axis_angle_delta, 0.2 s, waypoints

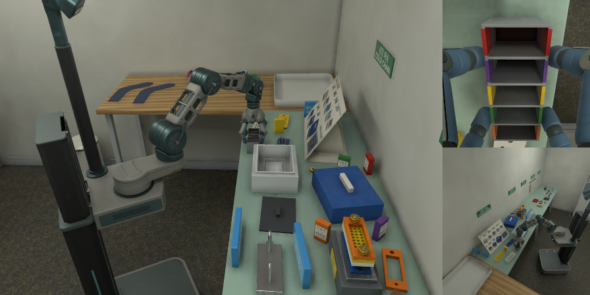R 675 179 906, 0 0 -100, -28 96 0, 88, tips 0 -53 157, 54 0 158, 0 54 158, -54 0 158. Base. Camera -34 -1209 1789, 31 80 -52, 92 -39 -5

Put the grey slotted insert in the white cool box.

rotation: -0.01 -0.94 -0.33 0.2; gripper: 6.8; thumb: 0.0 1.3 -0.2; index: -2.0 0.0 -0.4; middle: 0.0 -2.0 -0.4; ring: 1.9 0.0 -0.4
base: 0.0 0.0 0.0
